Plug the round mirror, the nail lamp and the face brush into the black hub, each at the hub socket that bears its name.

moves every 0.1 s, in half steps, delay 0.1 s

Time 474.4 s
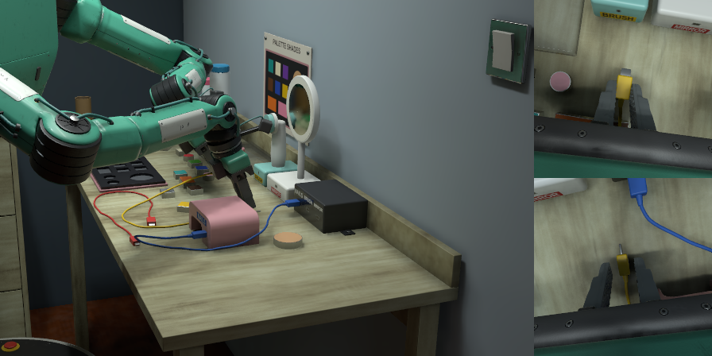C518 R497642639532594513538500407028e422588558 L480635678548586517533500405017e455589762

R498524498
R498512500
R498502500
hold
R498500500500500500472
hold
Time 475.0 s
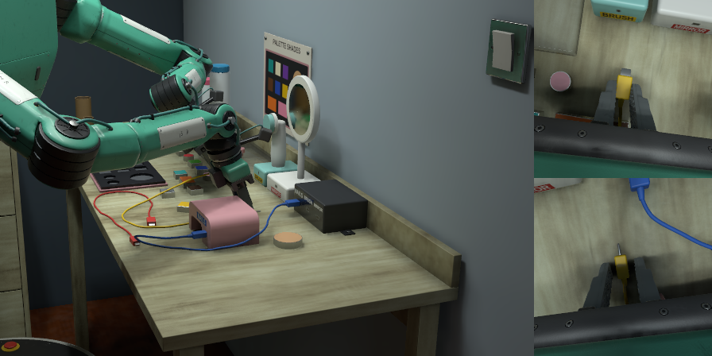C518 R497646639532594513538500408028e422590559 L480635678548586517533500405017e455589762

hold
hold
hold
hold
R496482501 L498478498e508486499
R496462499 L495458497e513480496
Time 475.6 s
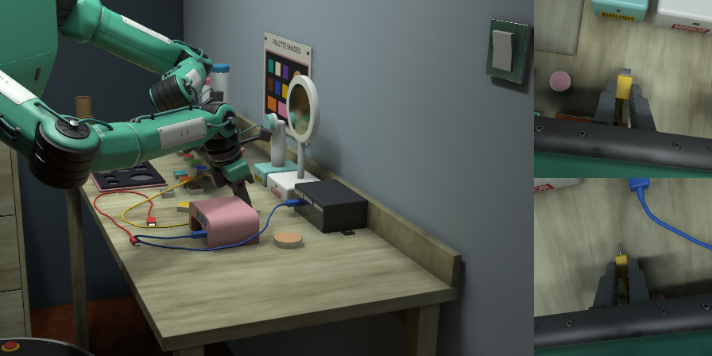C518 R497646639532594513538500408013e422590559 L480635678548586517533500405017e455589762

R488440490502500498500 L488440490502500498500e518482485
R476432480502500498500 L480428479501500494500e529472470
R463420466503500495500 L467414465504498489500e552444448
R454416458503500493500 L460408456506500487500e566410427
R451416454503500493500 L457406455506500487500e571370418
